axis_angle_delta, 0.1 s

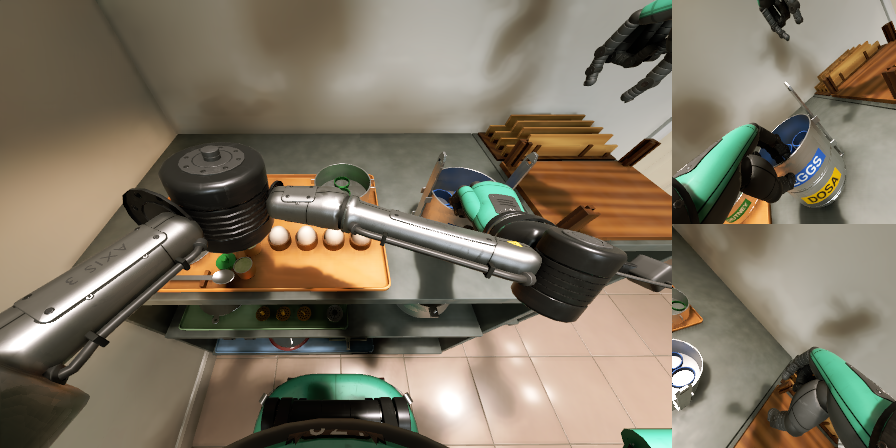R 556 -444 1099, 0 0 -100, 97 26 0, 29, tips 15 16 124, 15 77 125, 6 43 74, -10 40 66, -22 39 59. L 413 -244 927, 40 -7 -91, -90 18 -41, 14, tips 15 -32 124, 24 -61 125, 7 -62 125, -10 -41 66, -22 -39 59. Base. Head 0 42. Camera 157 0 1244, 62 0 -79, 0 -100 0

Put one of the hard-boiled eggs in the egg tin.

right position: -1.0 3.3 -0.4; rotation: 0.56 0.01 0.83 1.8; thumb: 0.0 0.0 0.0; index: 0.0 0.0 0.0; middle: 0.0 0.0 0.0; ring: 0.0 0.0 0.0; little: 0.1 0.0 -0.1
left position: 0.0 0.1 3.7; rotation: 0.23 0.87 -0.43 0.1; gripper: 1.4; thumb: 0.0 -0.1 0.0; index: 0.0 -0.1 0.0; middle: 0.0 0.0 0.0; ring: 0.0 0.1 0.0; little: 0.0 0.0 0.0
base: 0.0 0.0 0.0
